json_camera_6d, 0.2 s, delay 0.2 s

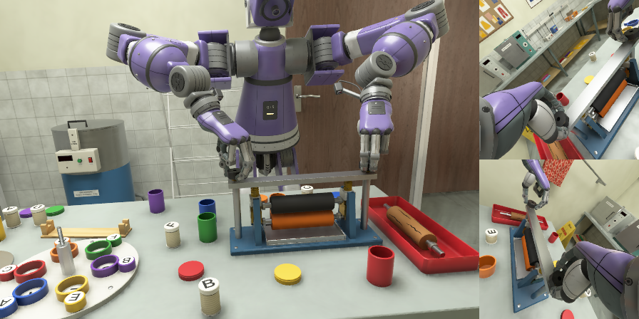R -10 28 691, 5 96 28, 76 15 -64, 25, tips 14 27 124, 24 66 125, 6 66 125, -10 42 56. L 283 9 703, 6 96 27, 28 -28 92, 26, tips 15 -26 124, 23 -67 125, 6 -67 125, -10 -43 55. Base. Camera 1190, -5 -96 -28
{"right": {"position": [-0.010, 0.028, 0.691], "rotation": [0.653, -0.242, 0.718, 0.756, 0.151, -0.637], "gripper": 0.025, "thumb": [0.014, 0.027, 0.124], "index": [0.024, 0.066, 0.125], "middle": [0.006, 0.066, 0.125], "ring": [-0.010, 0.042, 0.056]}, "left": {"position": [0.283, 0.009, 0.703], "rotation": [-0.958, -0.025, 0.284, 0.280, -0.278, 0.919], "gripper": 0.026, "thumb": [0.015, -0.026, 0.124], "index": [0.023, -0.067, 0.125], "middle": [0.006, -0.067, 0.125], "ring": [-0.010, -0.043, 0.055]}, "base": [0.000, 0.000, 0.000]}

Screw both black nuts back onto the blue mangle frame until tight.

{"right": {"position": [-0.009, 0.028, 0.691], "rotation": [0.928, -0.155, 0.338, 0.367, 0.244, -0.898], "gripper": 0.010, "thumb": [0.017, 0.043, 0.120], "index": [0.023, 0.057, 0.122], "middle": [0.006, 0.059, 0.122], "ring": [-0.010, 0.042, 0.056]}, "left": {"position": [0.282, 0.009, 0.703], "rotation": [-0.717, -0.151, 0.680, 0.694, -0.241, 0.679], "gripper": 0.011, "thumb": [0.016, -0.039, 0.120], "index": [0.023, -0.062, 0.124], "middle": [0.006, -0.062, 0.123], "ring": [-0.010, -0.043, 0.055]}, "base": [0.000, 0.000, 0.000]}
